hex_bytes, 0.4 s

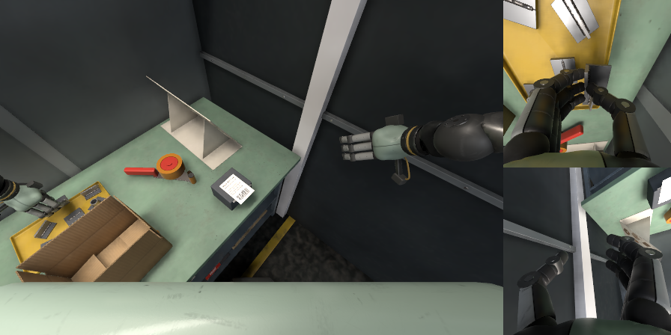R 294 418 369, -24 76 61, -94 -4 -33, 59, tips 0 -40 145, 23 37 146, 0 37 146, -23 38 146. L -710 669 301, 2 99 17, -71 -11 70, 0, tips 0 7 143, 23 -11 146, 0 -10 146, -23 -9 146. Base. Head 0 55. Camera 747, 0 82 57, 100 0 0

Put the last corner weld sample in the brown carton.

8038027FA80080080088880080080080080080080080080080080080063E5A748E7F474A7AEFFF800800800800800800800800800800800800800800800800800
